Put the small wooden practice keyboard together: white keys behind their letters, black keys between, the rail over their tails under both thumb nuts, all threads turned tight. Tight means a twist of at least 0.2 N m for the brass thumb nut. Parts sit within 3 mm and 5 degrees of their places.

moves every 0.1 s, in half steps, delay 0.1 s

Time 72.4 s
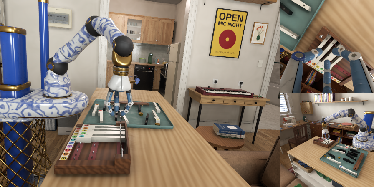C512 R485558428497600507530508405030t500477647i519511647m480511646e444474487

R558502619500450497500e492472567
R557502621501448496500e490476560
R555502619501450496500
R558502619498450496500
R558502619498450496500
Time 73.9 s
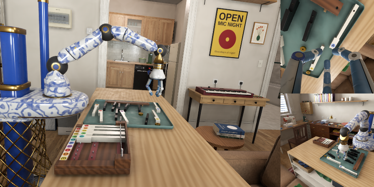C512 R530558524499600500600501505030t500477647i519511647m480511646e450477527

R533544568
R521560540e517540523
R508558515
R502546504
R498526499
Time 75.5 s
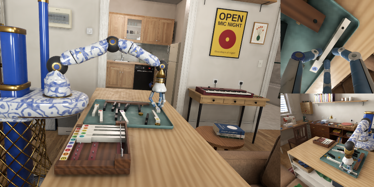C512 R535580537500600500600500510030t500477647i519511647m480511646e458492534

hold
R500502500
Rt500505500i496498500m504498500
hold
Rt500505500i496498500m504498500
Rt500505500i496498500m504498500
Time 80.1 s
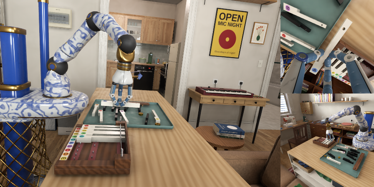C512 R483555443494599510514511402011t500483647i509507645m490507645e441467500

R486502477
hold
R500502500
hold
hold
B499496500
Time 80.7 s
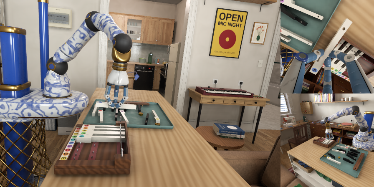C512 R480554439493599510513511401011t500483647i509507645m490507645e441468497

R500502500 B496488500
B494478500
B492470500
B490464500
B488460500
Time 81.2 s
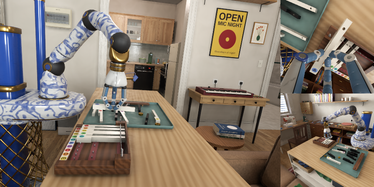C512 R478555428493599510513510401011t500483647i509507645m490507645e439468488

B488458499
B488456499
B488457500
B489462500
B491468500
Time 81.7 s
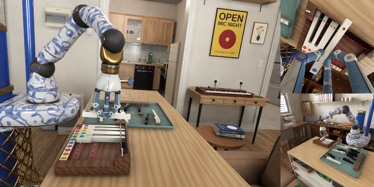C512 R475555405493599510513511401011t500483647i509507645m490507645e436468465

B493475500
B495484500
B498493500
hold
hold
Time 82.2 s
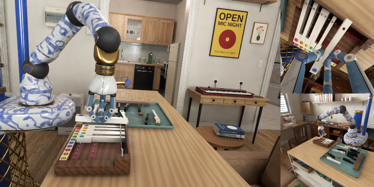C512 R473554396493599510513511401011t500483647i509507645m490507645e434468454

hold
hold
hold
R499514502
R500528503
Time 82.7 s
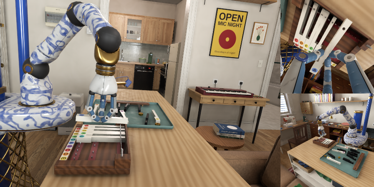C512 R473555396493599510513510401011t500483647i509507645m490507645e434468454

R500542503500502500500
R499548502
R499542502
R499534502
R500520500
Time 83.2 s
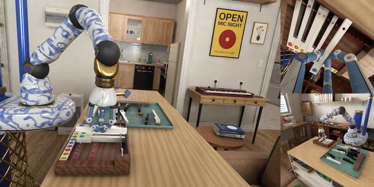C512 R473565397493599510512511401011t500483647i509507645m490507645e437470453

hold
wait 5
R500502497
hold
R500502500
hold
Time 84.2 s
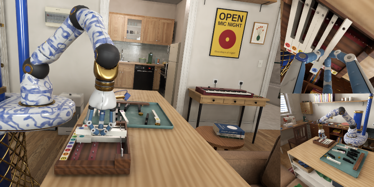C512 R473566396493599510512511401011t500483647i509507645m490507645e438471453

hold
R498504499503500500500
R498508499504500498500
R498510499504500498500
R498508499
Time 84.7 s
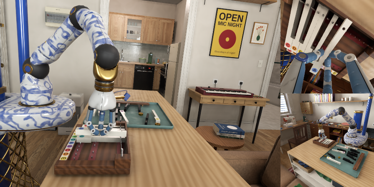C512 R473567396494599511512512401011t500483647i509507645m490507645e438472452

R498510499
R500512500
R500514500
R500514500
R500514500
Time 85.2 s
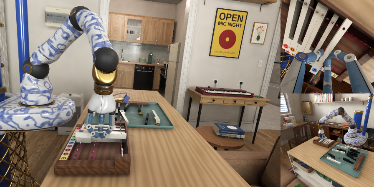C512 R473569396494599512512513402011t500483647i509507645m490507645e438473451

R500514500
R499518502500500497500
R497520503
R497518503501502496500
R497516500500502494500
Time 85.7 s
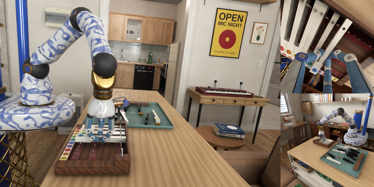C512 R473573397495599512512513402011t500483647i509507645m490507645e439473450

R498512499
hold
hold
hold
Ri498496498m502497499
Rt500502498i502499499m498499500
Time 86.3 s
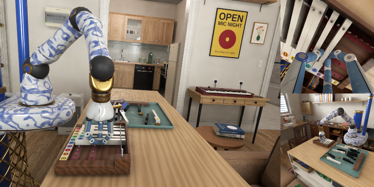C512 R473575397498599512512512401011t500483647i509507645m490507645e439473450

Rt500499499i507502501m494502501
Rt500497500i508502502m493502502
Ri508502502m493502502
Ri506501501m494502501
Rt500497500i502501500m494502501
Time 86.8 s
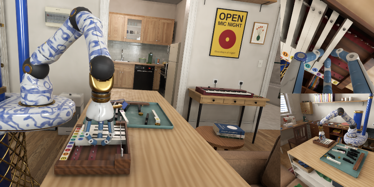C512 R473575396498599512512512401020t500482646i516509647m486509646e439473450

Rm494502502
Rt500497501i499500500
Rt500497501
Rm500500501
Rm502499500
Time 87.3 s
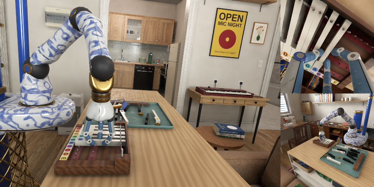C512 R473575396498599512512512401025t500481646i517510647m480511647e439473450

R499494502t500493502i502501500m500500499
R499478502t500492502
R500460503t500492502
R502448501t500497500
R504442517500502500500t500502499
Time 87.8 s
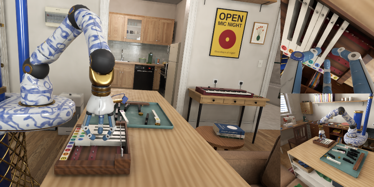C512 R473569397498599512512512401032t500473648i519511647m480511646e437471451

R507440541500506500500t500504499
R513452574499522502500
R519476606496548505500
R522494627493568508500e476474595
R524500634493578508500e476482601
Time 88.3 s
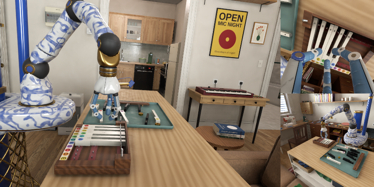C512 R476557415499599510487510401029t500477647i519511647m480511646e430462463

R526502636492584506500
R525504633493584505500
R524502634493586502500
R524502634493586502500
R524508632494576500500
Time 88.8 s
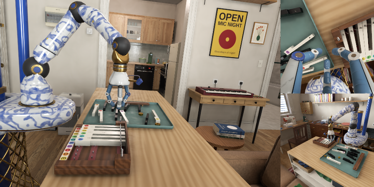C512 R482557450500600503422502437029t500477647i519511647m480511646e423460488

R523516623496558502500
R517532599497538500500
R510552564500518500500
R507562532
R504556511501500498500
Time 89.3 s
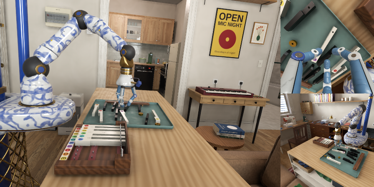C512 R486565476499600499404499471029t500477647i519511647m480511646e421466507

R500538500
R498518499
hold
hold
hold
R497518500
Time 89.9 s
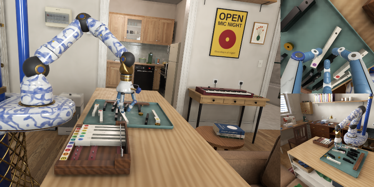C512 R486572476500600500404500471029t500477647i519511647m480511646e424469508

R496534499
R497540500
R498534499
R500526500
R501520498
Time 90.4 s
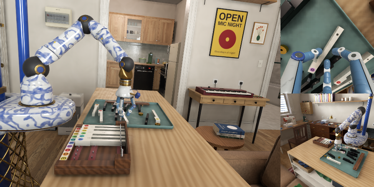C512 R486578476500600500404500471029t500477647i519511647m480511646e427471508

R500512500
hold
hold
Rt500503500i497498500m502499500
Rt500505500i495497500m504498500
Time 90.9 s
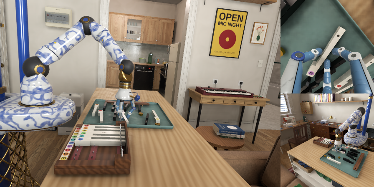C512 R486581476500600500404500471029t500477647i519511647m480511646e428472508

Rt500505500m504498500
Rt500505500i495497500m504498500
Rt500505500i495497500m504498500
Rt500500499i495497500m504498500
Rt500499499i494496499m501500500
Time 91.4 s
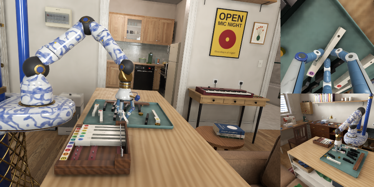C512 R486581476500600500404500471019t500482647i514509647m484509647e428472508

Ri493495499m499500500
Rt500506498i496497497m504498498
Rt500510497i495496496m508495496
hold
R500496500i497495497m504496498
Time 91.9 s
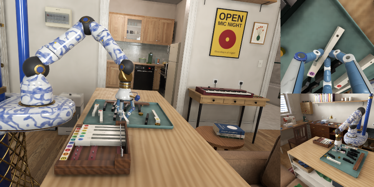C512 R486581476500600500404500471013t500483646i509507647m488508646e428472508

R500488500t500506497i497494497m502496498
R500478500i497493497e486490504
R500470500
R500462500i498494498m501496499
R498460499
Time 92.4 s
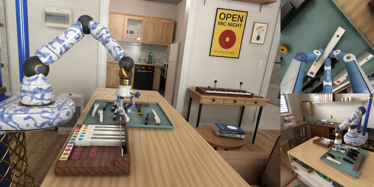C512 R486576477500600500404500471011t500483647i509507646m490507645e425471509

R501474498
R500492500
Rt500507497i499494498m500495499
hold
R501500498
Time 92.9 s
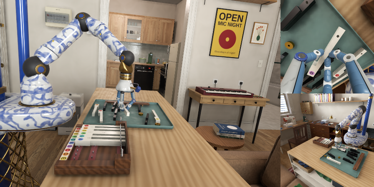C512 R486570476500600500404500471012t500483647i509507646m489507645e423468508

R501484498
R500464494
R496446470502498501500i495496497m504497498
R494440439502492501500
R490460404502472501500
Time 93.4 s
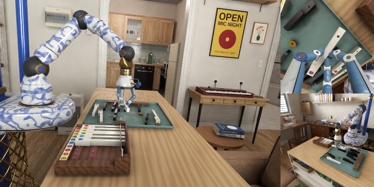C512 R486563474500600500405500470012t500482647i509507646m489507645e420465506

R487484383503450503500
R489498372503434503500
R487502368503426503500
R486502369504422501500
R488502370506422500500
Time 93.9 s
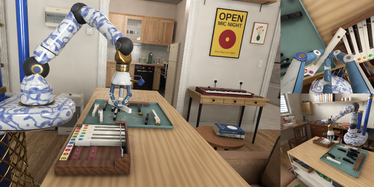C512 R483557444498600503428500431011t500483647i507507646m490507645e426461487

R489502369506422500500i497494497
R486502369506424500500e528520416
R486502369506428500500e526526414
R487506375505436497500e522530413
R489520393503458497500
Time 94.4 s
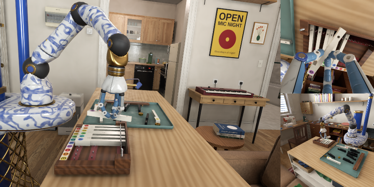C512 R480557409495600506489506401011t500483647i507507645m490507645e434466463

R491536416501478498500
R495542451
R498540477
R500526494
Ri498494498m502496498
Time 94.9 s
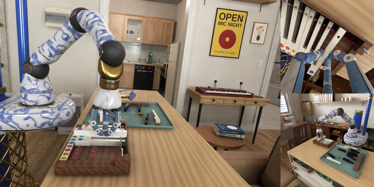C512 R478565390495600508510508401010t500483647i507507645m490507645e439474449

hold
hold
R502504501500496503500i496495497m503497498
R503508500502494507500
R503510500503496505500
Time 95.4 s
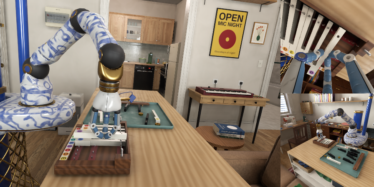C512 R478566390494600507511508401010t500483647i508507645m490507645e440475449

R500510500
R500510500500498500500
R500512500
R500512500
R500514500
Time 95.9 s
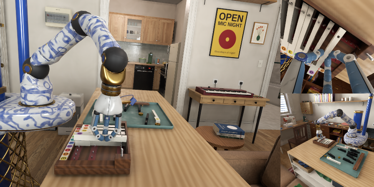C512 R478569390491599508513509401010t500483647i507507645m491507645e442477448

R500514500
R499516502
R499518502501502498500
R499518502501502496500
R497518500500502494500
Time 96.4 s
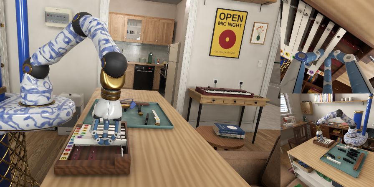C512 R478572390492599509513510401010t500483647i507507645m491507645e442478447

R497518500500500494500
hold
hold
hold
R500502500t500505498i497496498m502498499
Rt500502500i499499500m501499500
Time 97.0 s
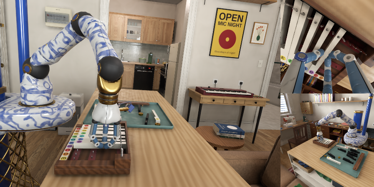C512 R478575391495600509512509401010t500483647i507507645m491507645e442478447

Rt500499500i501500500m499500500
Rt500499500i501500500m499500500
Rt500498500i502501500m498501500
Rt500497500i503501500m497501500
hold
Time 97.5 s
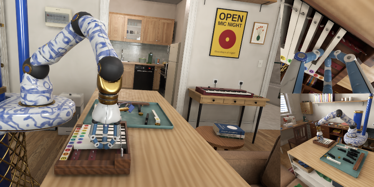C512 R478575390495600509512509401013t500482647i508508646m490508645e442478446

Rt500496500
hold
Rt500496501
Rt500495501
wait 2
R500486503t500491502i506503500m496502500
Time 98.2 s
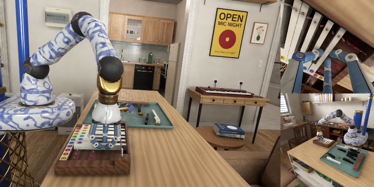C512 R478575390495600509512509401017t500480645i511509646m487509645e442478446

R500470503i508503501m495502501
R500454503t500491502m494502501
R498448506t500501500
R494442522500498500500t500505500
R489444546500490500500t500506499i502500500
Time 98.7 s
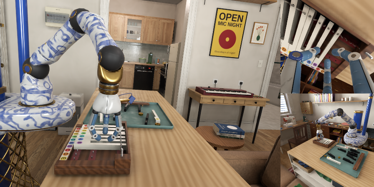C512 R478566391495600509512509401032t500471647i518512646m482511646e439474448

R483460581501470498500
R478482608501450496500
R475496624500430494500
R473500630500418494500
R473502630500412494500
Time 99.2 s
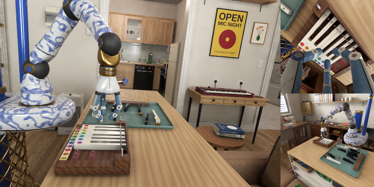C512 R473557413497600506545507411030t500477646i520512646m481511646e425459462

R473504630500410494500
R473504630498410496500
R475502629498412496500
R474502628498414496500
R474504625498418499500
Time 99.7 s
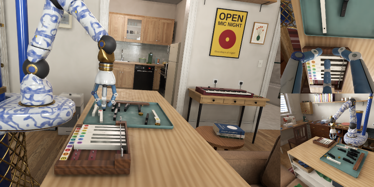C512 R466557447499600502596501471030t500477646i520512646m481511646e404449470

R476514617498436499500
R479526604500458500500
R484544573500480500500
R492558540502494501500
R498556517
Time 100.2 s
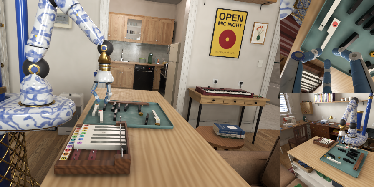C512 R460562474500600499598500520030t500477646i520512646m481511646e398447474

R499546504
R499526502
R500510500
hold
hold
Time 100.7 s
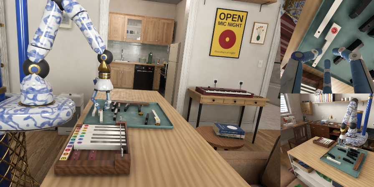C512 R459571477500600500598500520030t500477646i520512646m481511646e405449477

R501520496
R501538493501502498500
R500542494
R498536499
R498526499e514506512
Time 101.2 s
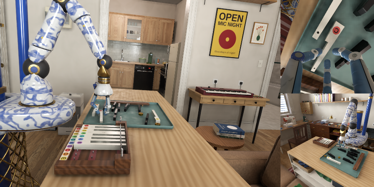C512 R459578476500600500598500519030t500477646i520512646m481511646e409451477

R501518498e506502511
R500510500e499500504
Re494498498
hold
Rt500502500i498499500m501499500
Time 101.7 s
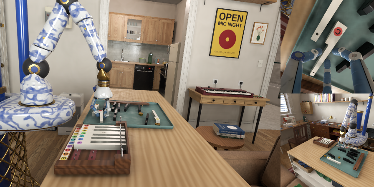C512 R459581476500600501598499519030t500477646i520512646m481511646e413453479

Rt500505500i496497500m503498500
hold
Rt500505500i496497500m503498500
Rt500505500i496498500m503498500
Rt500500499i496498500m504498500
